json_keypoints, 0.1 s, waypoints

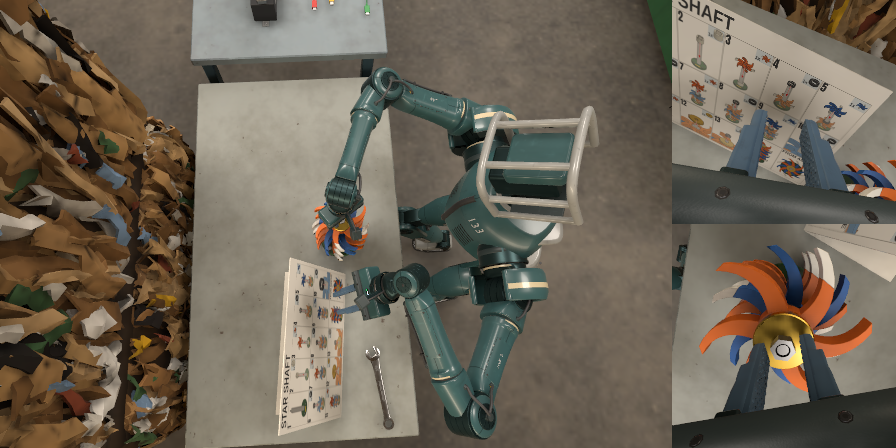R 447 -5 234, -1 1 -100, 82 57 -1, 29. L 462 225 317, 70 13 -71, 18 -98 0, 31. Base. Camera 488 301 1332, -2 -26 -97, -100 6 1
{"right": {"points": [448.6, -6.5, 353.6, 426.9, -19.3, 233.7, 467.1, 8.4, 233.4]}, "left": {"points": [378.6, 210.2, 402.2, 466.7, 200.2, 317.5, 457.7, 250.5, 317.5]}, "base": [0.0, 0.0, 0.000]}

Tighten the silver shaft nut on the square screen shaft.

{"right": {"points": [448.1, -5.6, 353.2, 439.7, -28.3, 233.1, 454.3, 18.8, 233.4]}, "left": {"points": [378.4, 209.6, 401.9, 466.4, 199.7, 317.0, 457.4, 249.9, 317.1]}, "base": [-0.1, 0.0, 0.000]}
